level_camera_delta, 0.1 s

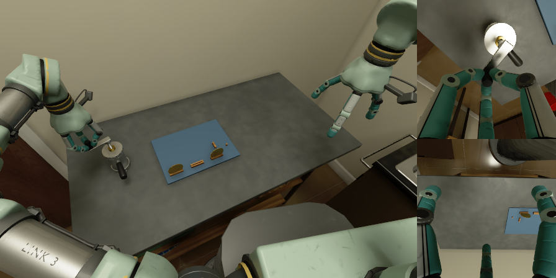R 353 363 386, 0 100 -1, -100 0 5, 142, tips 0 -82 147, 71 41 147, -71 41 147. L -349 510 377, 0 100 0, 96 0 29, 10, tips 0 14 146, 10 -6 146, -11 -7 146. Base. Camera 697, 3 78 62, 100 -4 0

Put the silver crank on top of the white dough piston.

R500500500500500500500t500500500 L499511500500500500498t500480488i477515483m523516482 B500500500
